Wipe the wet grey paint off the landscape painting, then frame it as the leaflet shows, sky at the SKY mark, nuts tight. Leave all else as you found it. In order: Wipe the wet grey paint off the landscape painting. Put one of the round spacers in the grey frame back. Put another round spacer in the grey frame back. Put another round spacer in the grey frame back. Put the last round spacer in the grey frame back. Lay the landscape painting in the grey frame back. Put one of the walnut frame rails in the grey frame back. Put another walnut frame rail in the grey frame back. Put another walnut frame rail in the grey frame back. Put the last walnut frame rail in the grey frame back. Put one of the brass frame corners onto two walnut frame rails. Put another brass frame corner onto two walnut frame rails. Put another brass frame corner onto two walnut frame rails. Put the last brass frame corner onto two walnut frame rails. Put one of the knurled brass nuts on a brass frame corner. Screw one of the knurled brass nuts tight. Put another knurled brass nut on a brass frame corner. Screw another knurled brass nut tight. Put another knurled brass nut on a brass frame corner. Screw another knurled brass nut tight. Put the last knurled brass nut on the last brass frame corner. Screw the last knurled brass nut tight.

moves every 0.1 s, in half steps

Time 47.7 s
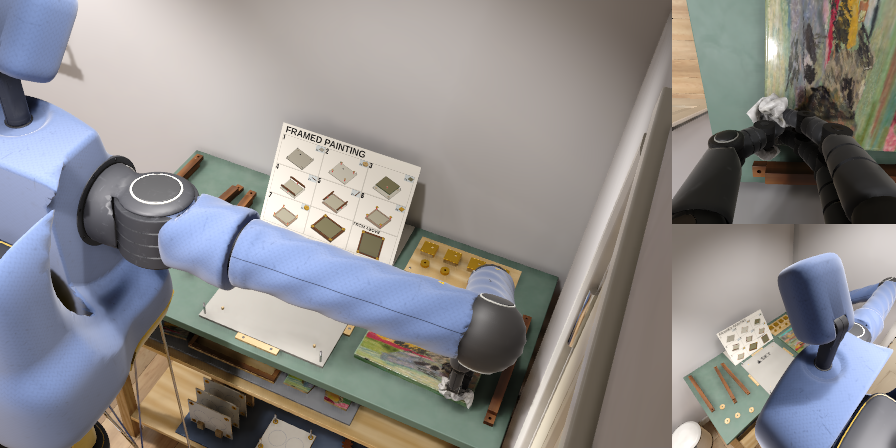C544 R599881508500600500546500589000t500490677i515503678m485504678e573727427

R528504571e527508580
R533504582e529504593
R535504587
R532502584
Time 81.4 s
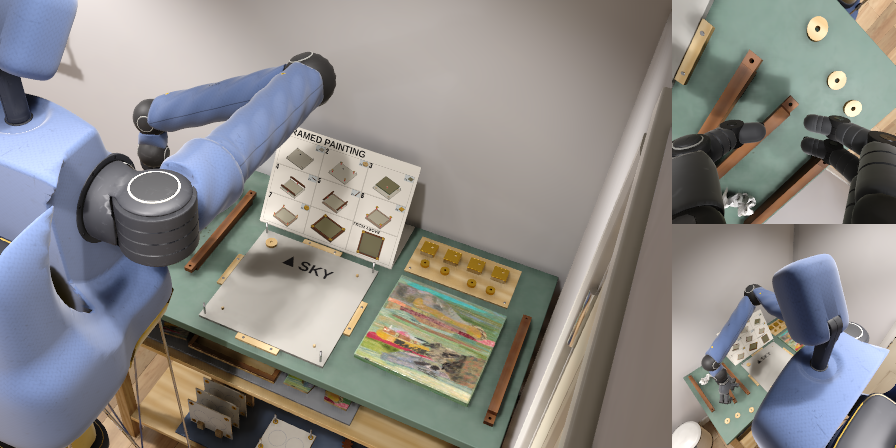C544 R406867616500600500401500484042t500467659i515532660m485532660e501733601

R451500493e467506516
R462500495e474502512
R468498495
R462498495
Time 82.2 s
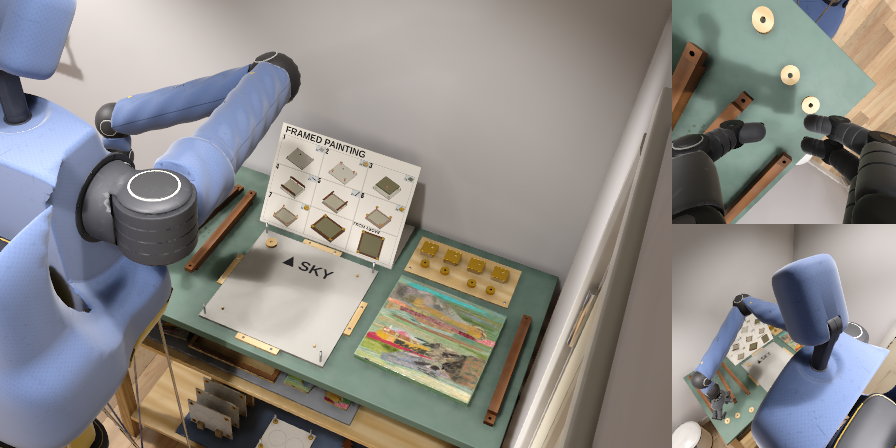C544 R384870614501600499401500484042t500467659i515532660m485532660e482739608

R438518491502500501500e451520512
R450516493e461514509
R464520494
R474524495
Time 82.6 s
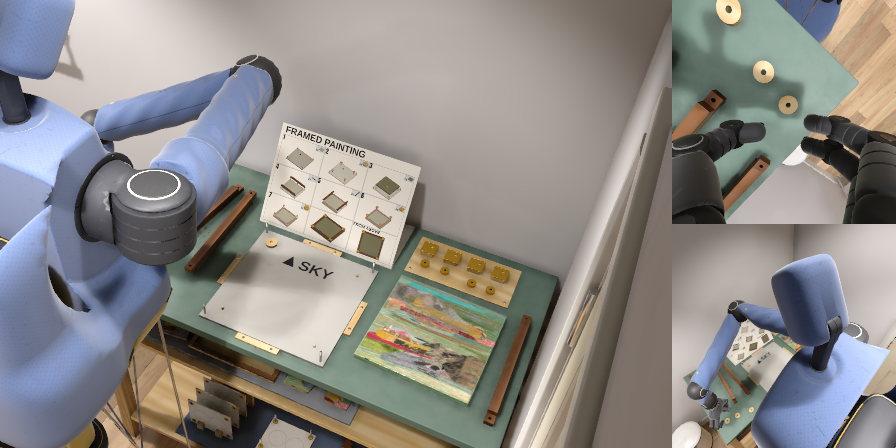C544 R374874612500600500401500484042t500467659i515532660m485532660e472743610

R486524497
R492522497
hold
R498504499
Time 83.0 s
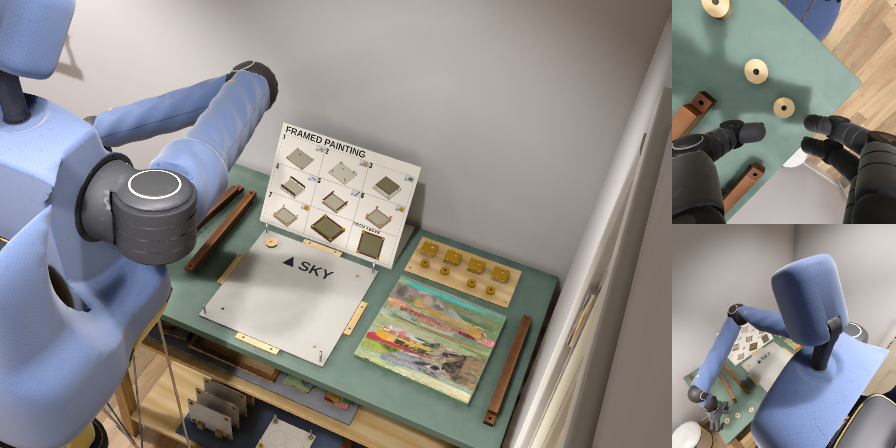C544 R373878612500600500401500484042t500467659i515532660m485532660e469746610

R498498499
hold
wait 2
R500512494
R501526485
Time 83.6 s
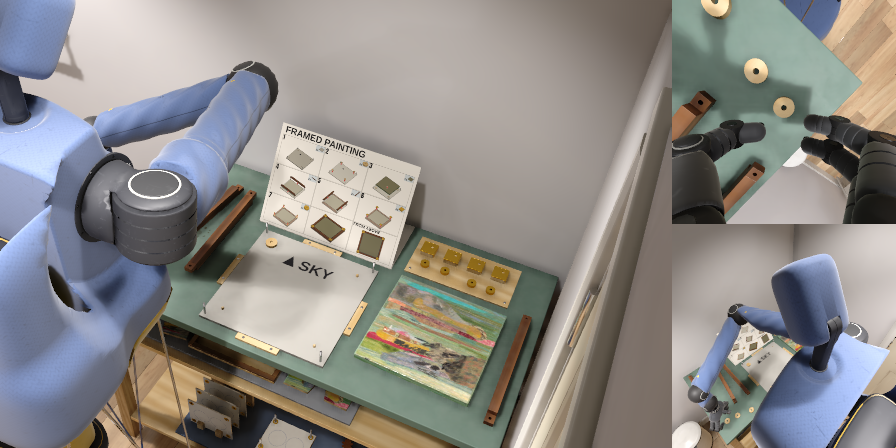C544 R373879612500600500401500484042t500467659i515532660m485532660e470747609

R502534482
R502532482
R501530485
R499526491
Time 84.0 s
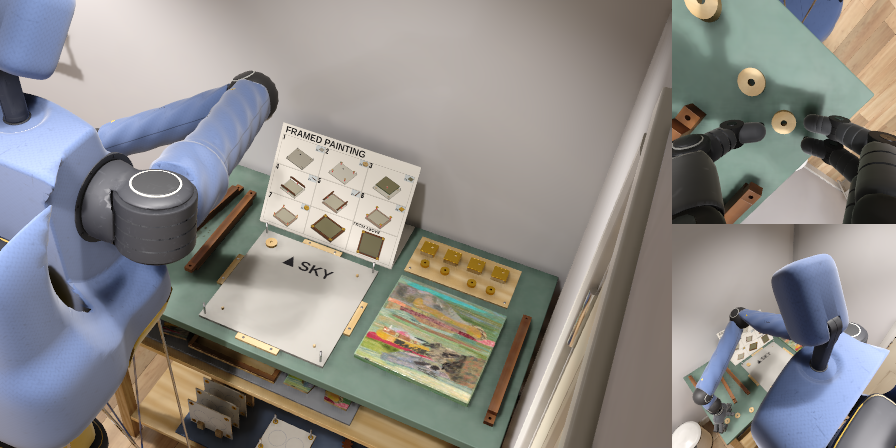C544 R374886609500600500401500484042t500467659i515532660m485532660e470753608

R499520496
R499516497
R499510497e500502500
hold
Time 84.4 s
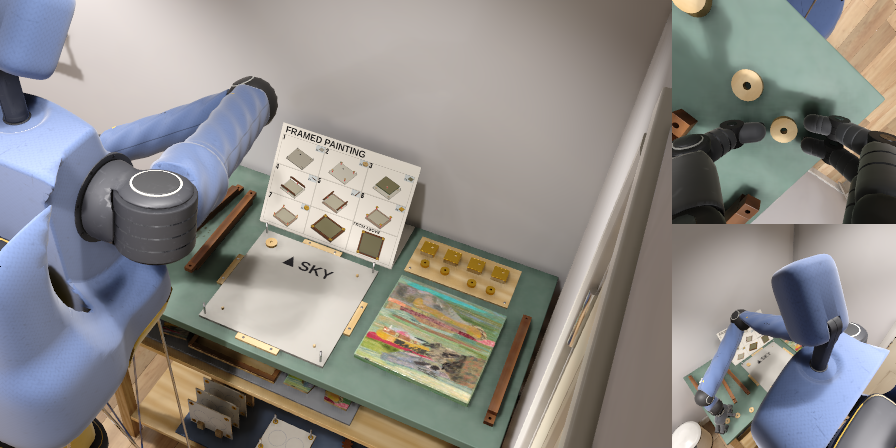C544 R374890608500600500401500484042t500467659i515532660m485532660e469755608

hold
Rt500505499i500496500m500496500
Rt500513499i500488500m500488500
hold
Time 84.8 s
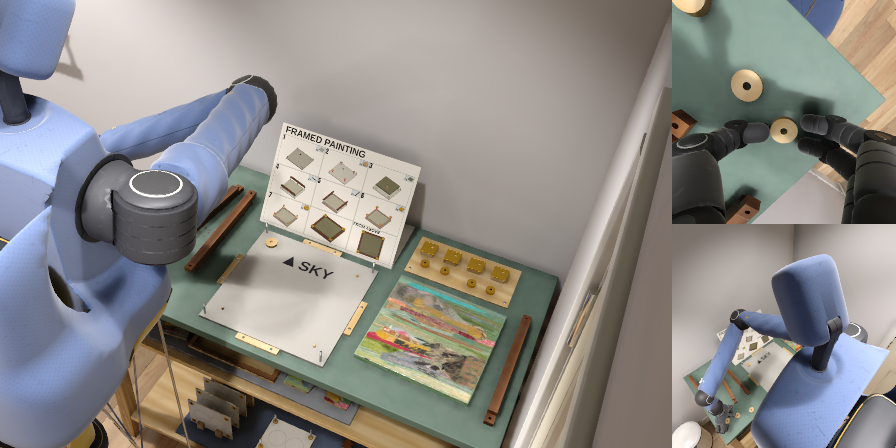C544 R374890608500600500401500484028t500475658i515526660m485526660e469755608

Rt500503500i500497500m500497500
Ri500500499m500500499
Rt500500498i500499498m500499498
Rt500504497i500496498m500496498
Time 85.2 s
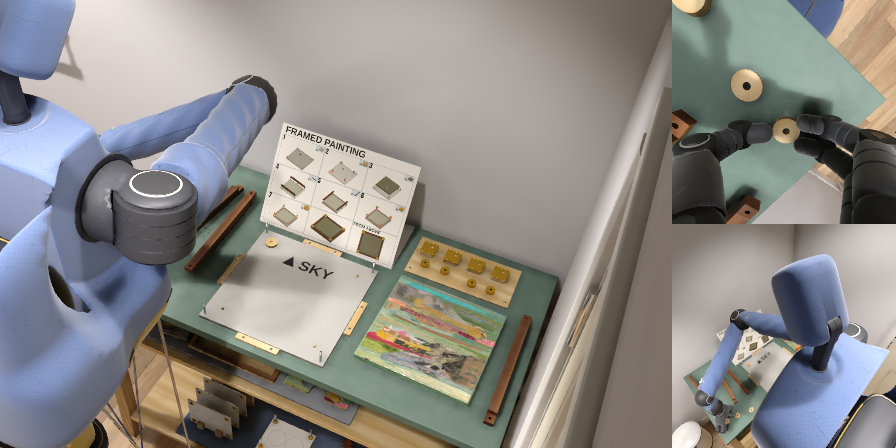C544 R374890608500600500401500484024t500476658i515523659m485523659e469755608

Rt500505498i500496499m500496499
Rt500499501i500502501m500502501
Rt500501501i500500501m500500501
Rt500503499i500498500m500498500
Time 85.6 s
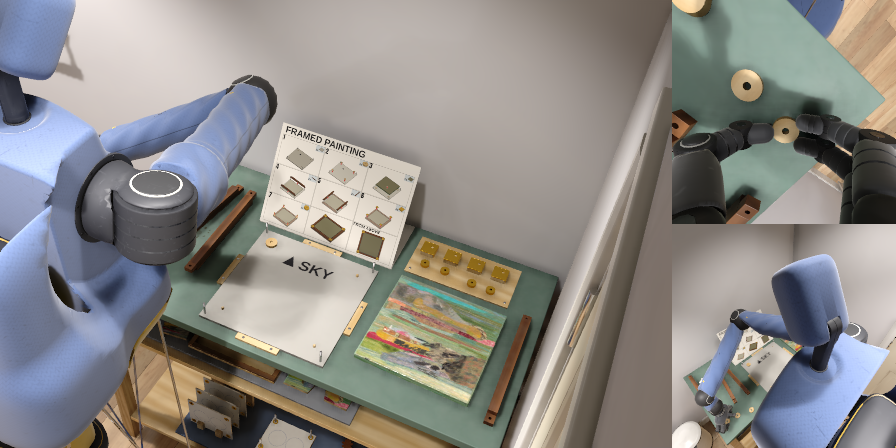C544 R374890608500600500401500484023t500477658i515523659m485523659e469755608

Rt500505498i500496499m500496499
R498496499t500505498
R501482498i500496498m500495498
R503466497
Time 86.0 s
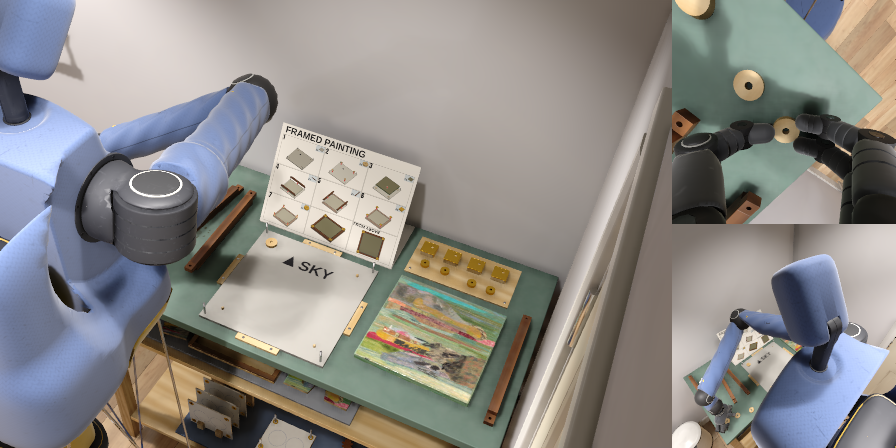C544 R374888608500600500401500484022t500478658i515522660m485522660e469754608

R511456493i500495498
R524454487
R547452474
R570450463e577460485
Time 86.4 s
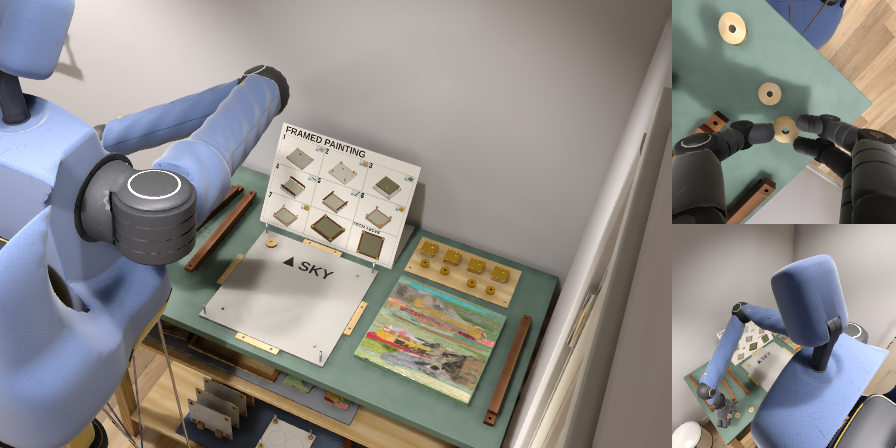C544 R381878604500600501401500484022t500478658i515522660m485522660e476748608

R590452456e593454478
R599454448e602454470
R594466451
R581480457
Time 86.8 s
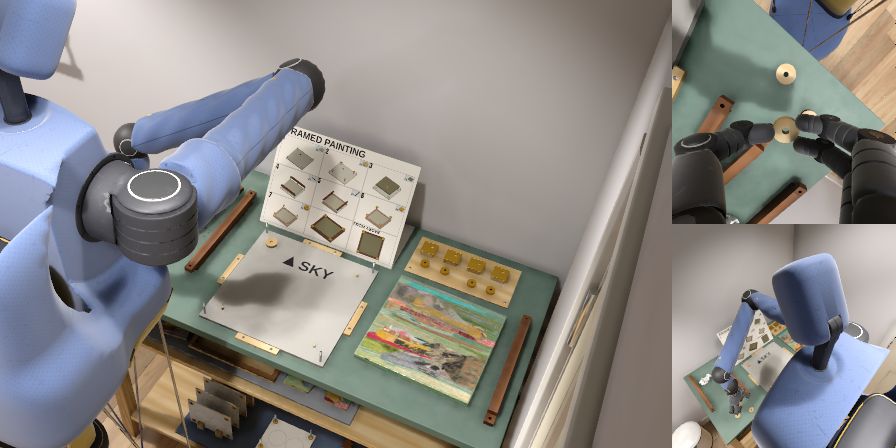C544 R401870595500600501401500484022t500478658i515522660m485522660e496739602

R558492470
R537496479
R535498480
R545498474e549488475
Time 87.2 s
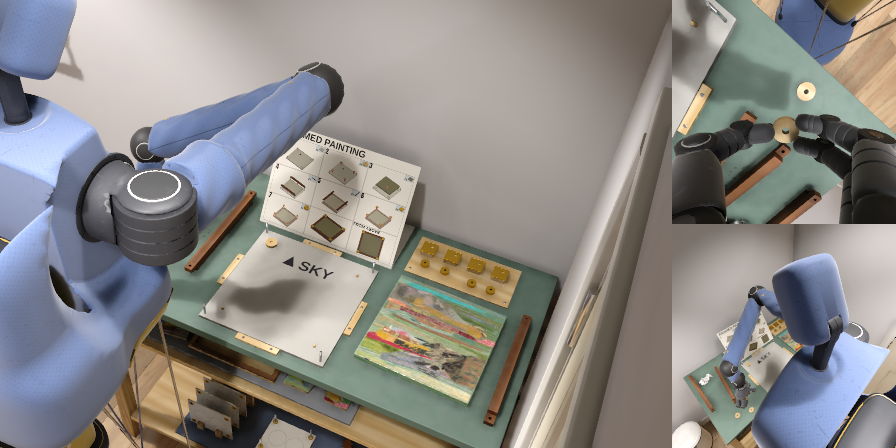C544 R411870590500600501401500484022t500478658i515522660m485522660e506738598

R568500463
R583498457
R578498460
R560498468
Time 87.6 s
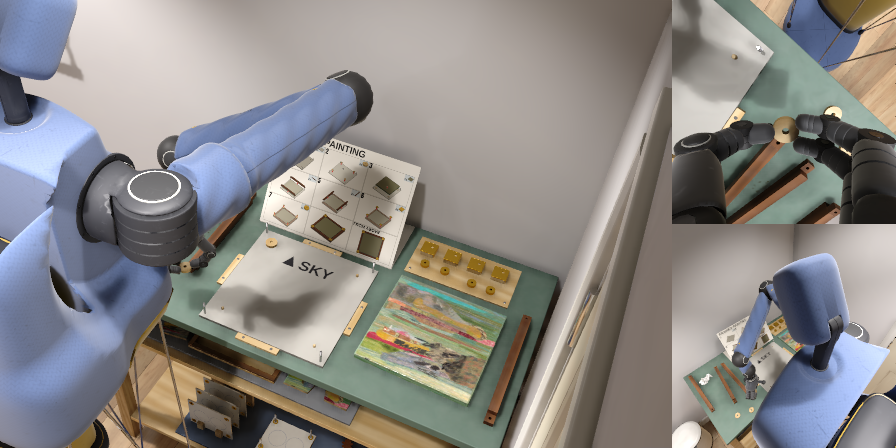C544 R427870582500600501401500484022t500478658i515522660m485522660e522736588

R540498478e543490469
R532498482498500499500
R545498476
R563498465
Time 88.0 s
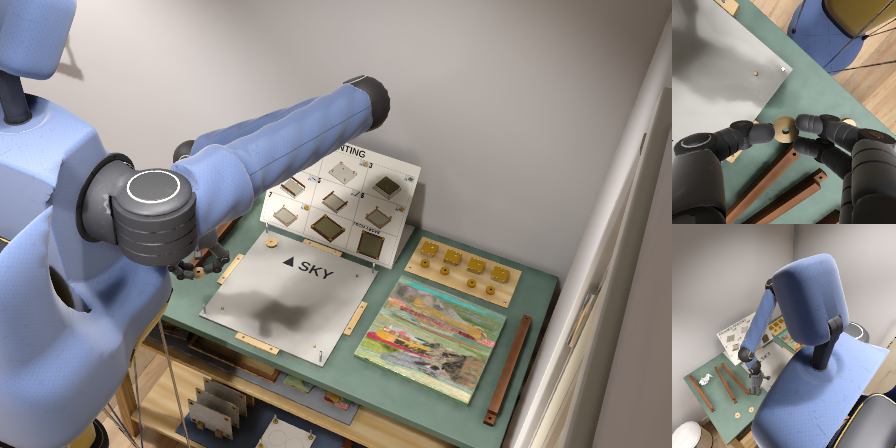C544 R437870578500600500401500484022t500478658i515522660m485522660e531734582

R579498458e577488426
R579498458e577488421
R561498466e564488434
R540498478e546496448
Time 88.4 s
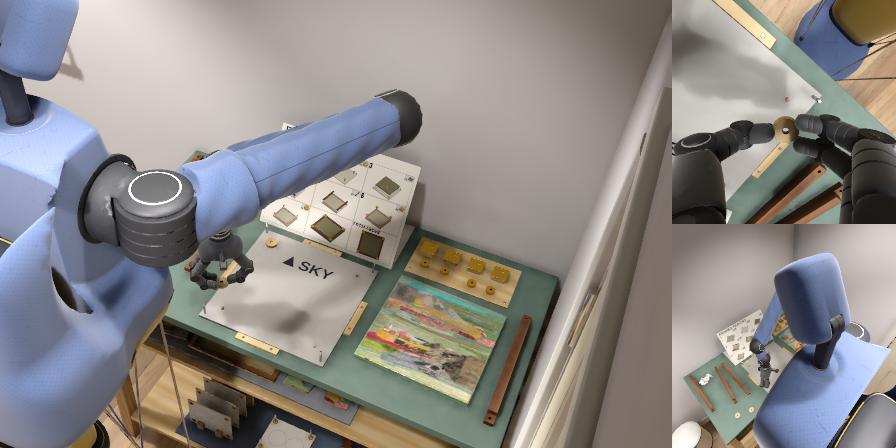C544 R452870570499600500401499484022t500478658i515522660m485522660e546732567

R534498482e547514440
R542498477e559526419
R566500464e572518394
R581498457e574500382
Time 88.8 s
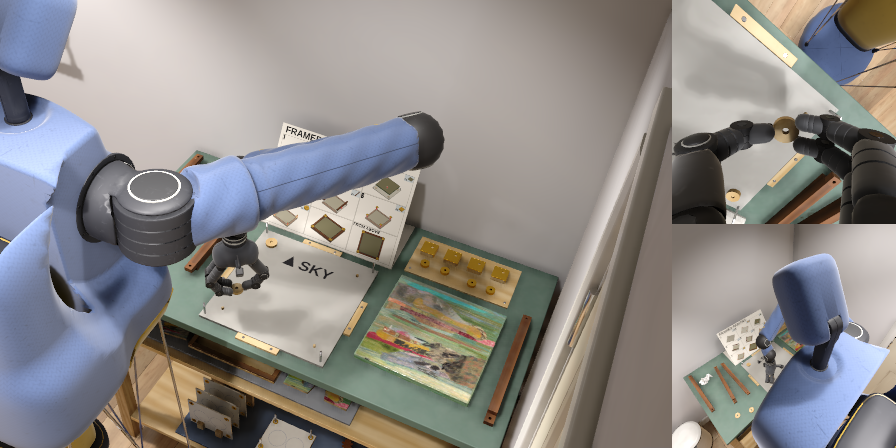C544 R464870565500600500401500484022t500478658i515522660m485522660e557735552

R578498460e569496382
R561498466e555518386
R542498477e540518410
R532498482
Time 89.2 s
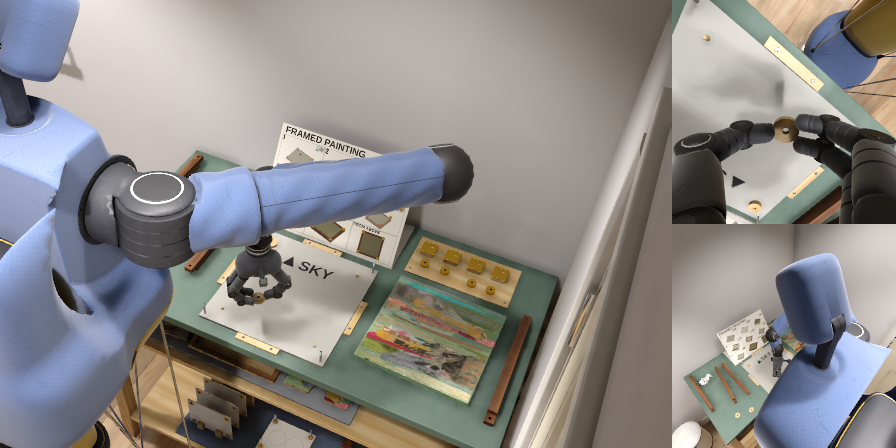C544 R476870559499600500401499484022t500478658i515522660m485522660e568737531

R543498479
R560498468
R577500457
R582502455e539480367
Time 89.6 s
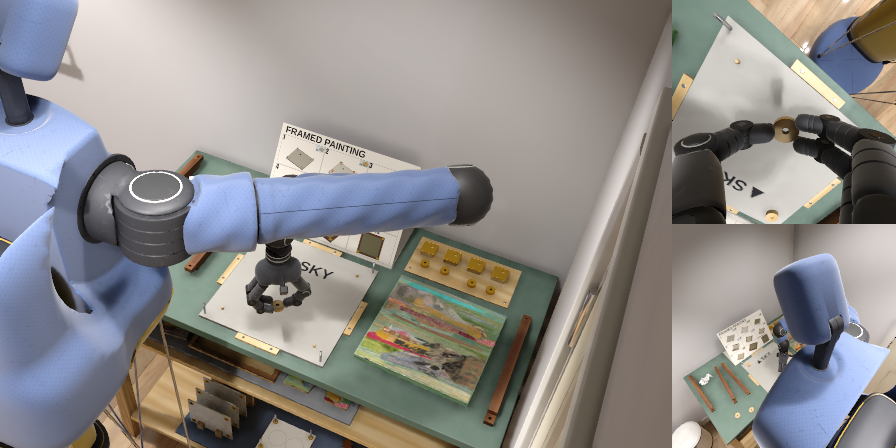C544 R490870552500600500401500484022t500478658i515522660m485522660e575735513

R576502459e528490372
R565502466e521508376
R553504470
R545502476
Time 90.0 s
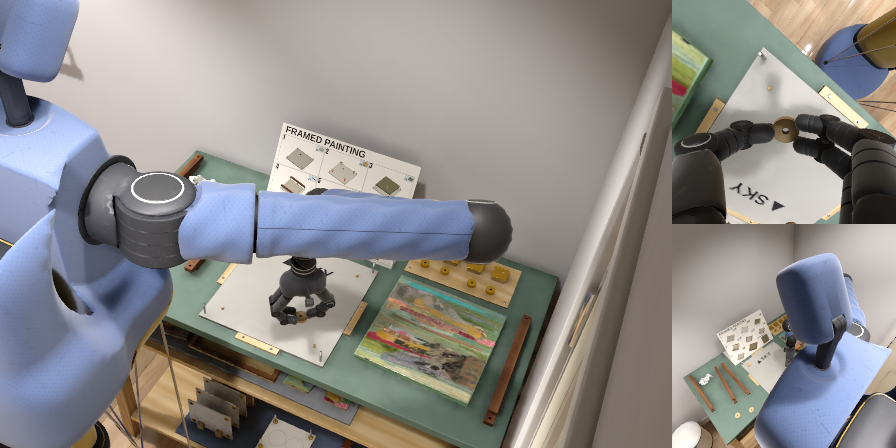C544 R504871545500600500401500484022t500478658i515522660m485522660e580735489

R533504484
R522506487
R513512492
R506514496
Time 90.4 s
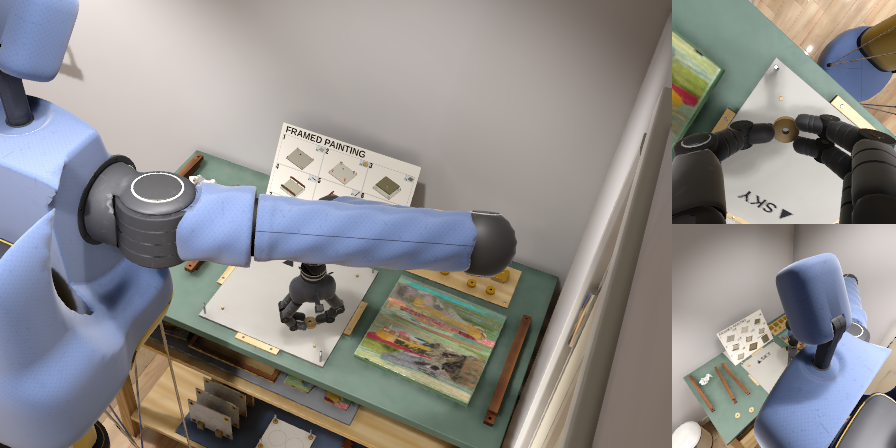C544 R509874543500600500401500484022t500478658i515522660m485522660e581735481

R501510498
hold
hold
hold
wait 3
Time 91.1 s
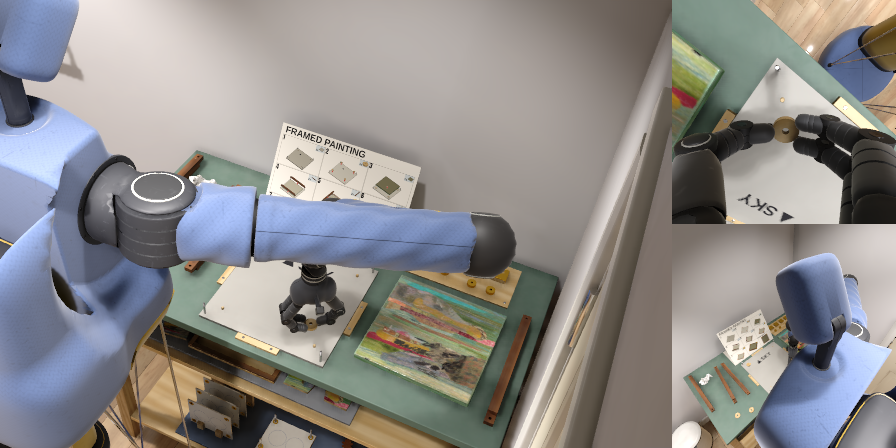C544 R510875543500600500401500484022t500478658i515522660m485522660e580736481

R500510489
R505522480
R507528475
R508528477
